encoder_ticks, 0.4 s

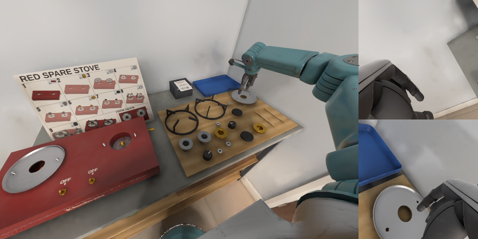R joints 113 60 -110 64 66 -77 82, 582 -594 911, -2 6 -100, 27 -96 -6, 44, tips 15 6 124, 15 87 125, 7 43 74. L joints 133 80 -110 94 76 -69 34, 543 514 1007, 0 0 -100, -95 -31 0, 10, tips 15 -29 124, 16 -65 125, 6 -43 74. Torso joints 219. Base. Head -23 46. Camera 180 -31 1274, 64 -27 -72, -39 -92 0
3335,2734,792,2772,2802,1176,2982,44,15,6,124,15,87,125,7,43,74,3566,2957,792,3118,2916,1265,2432,10,15,-29,124,16,-65,125,6,-43,74,219,0,0,2048,1789,2569

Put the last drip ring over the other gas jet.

3271,2720,796,2748,2796,1229,3007,44,15,6,124,15,86,125,7,43,74,3566,2957,792,3118,2916,1265,2432,11,15,-29,124,16,-66,125,6,-43,74,219,0,0,2048,1790,2569
